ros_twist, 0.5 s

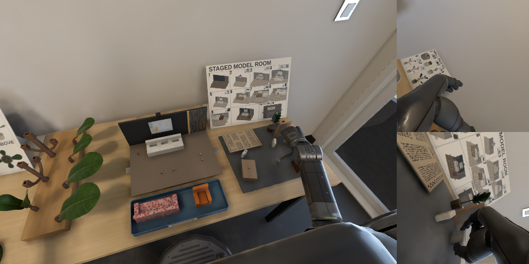R 428 -537 22, 24 -52 -82, 96 4 26, 14, tips 15 26 124, 15 67 125, 6 44 69, -10 40 61, -21 40 55. L 248 484 378, 81 -57 13, -57 -82 -4, 96, tips 15 12 123, 21 -106 124, 4 -106 125, -13 -107 122, -28 -104 102. Base. Head -14 50. Camera 63 -19 665, 62 -16 -77, -25 -97 0

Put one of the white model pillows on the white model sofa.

right_twist: {linear: {x: 0.002, y: 0.006, z: 0.069}, angular: {x: 0.00, y: 0.00, z: 0.00}}
right_gripper: {position: 0.000}
right_thumb: {thumb_x: 0.000, thumb_y: 0.000, thumb_z: 0.000}
right_index: {index_x: 0.000, index_y: 0.000, index_z: 0.000}
right_middle: {middle_x: 0.000, middle_y: 0.000, middle_z: -0.006}
right_ring: {ring_x: 0.000, ring_y: 0.002, ring_z: -0.005}
right_little: {little_x: -0.001, little_y: 0.002, little_z: -0.004}
left_twist: {linear: {x: 0.000, y: 0.000, z: 0.000}, angular: {x: 0.00, y: 0.00, z: 0.00}}
left_gripper: {position: 0.096}
left_thumb: {thumb_x: 0.000, thumb_y: 0.000, thumb_z: 0.000}
left_index: {index_x: 0.000, index_y: 0.000, index_z: 0.000}
left_middle: {middle_x: 0.000, middle_y: 0.000, middle_z: 0.000}
left_ring: {ring_x: 0.000, ring_y: 0.000, ring_z: 0.000}
left_little: {little_x: 0.000, little_y: 0.000, little_z: 0.000}
cmd_vel: {linear: {x: 0.000, y: 0.000}, angular: {z: 0.000}}
head: {pan: 0.00, tilt: 0.00}
